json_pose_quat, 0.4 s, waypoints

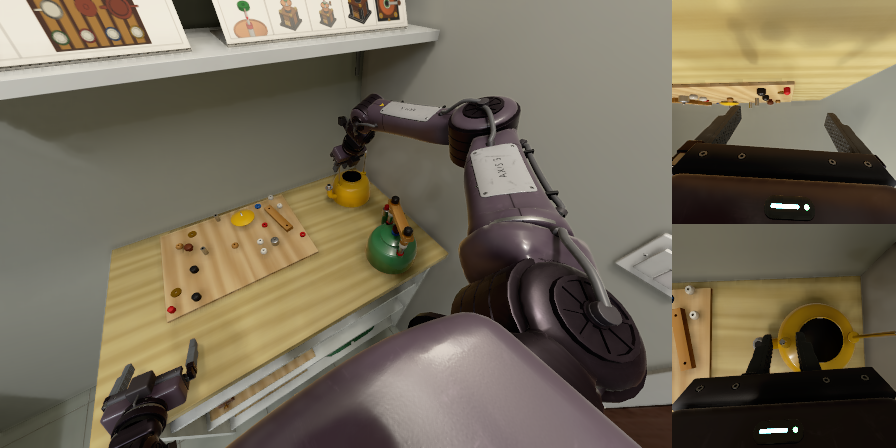R 697 -471 169, 50 -1 -87, -3 -100 -1, 30. L 427 202 85, 88 -9 -47, 16 98 9, 110. Base. Head -35 48. Camera 119 -47 649, 55 -38 -74, -57 -82 0
{"right": {"position": [0.697, -0.471, 0.169], "rotation": [0.001, 0.966, -0.014, 0.258], "gripper": 0.030}, "left": {"position": [0.427, 0.202, 0.085], "rotation": [0.513, 0.091, 0.853, 0.000], "gripper": 0.110}, "base": [0.000, 0.000, 0.000], "head": [-0.612, 0.837]}

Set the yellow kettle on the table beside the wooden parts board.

{"right": {"position": [0.701, -0.471, 0.168], "rotation": [0.003, 0.967, -0.013, 0.256], "gripper": 0.000}, "left": {"position": [0.427, 0.203, 0.085], "rotation": [0.514, 0.091, 0.853, 0.000]}, "base": [-0.001, 0.000, -0.001], "head": [-0.610, 0.837]}
